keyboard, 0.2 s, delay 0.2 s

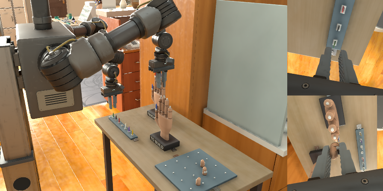R 77 456 1212, 0 100 0, -85 0 -52, 17. L -177 663 1425, 0 100 0, -86 0 -51, 15. Base. Camera 749, 0 39 92, 100 1 0

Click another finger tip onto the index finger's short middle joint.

R> f18 x17
